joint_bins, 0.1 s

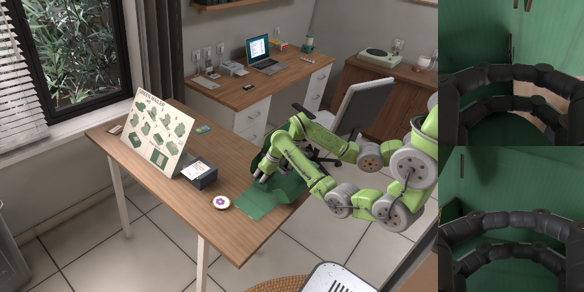R joints -21 6 36 68 125 142 45, 510 -33 73, 2 1 -100, -20 98 0, 0, tips 18 -7 127, 18 5 127, -18 6 127, -18 -6 127. L joints -12 -4 48 63 139 118 61, 553 106 61, 20 -1 -98, 2 100 -1, 0, tips 19 6 129, 18 -4 129, -18 -4 129, -18 6 130. Torso joints 700. Base. Camera 107 974 953, 50 -62 -60, -74 -67 7

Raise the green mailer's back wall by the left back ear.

128 128 128 128 128 128 128 0 128 129 128 128 127 128 128 127 128 128 128 128 128 128 128 128 128 128 128 0 128 128 128 128 128 128 128 128 128 128 128 128 128 128 128 128
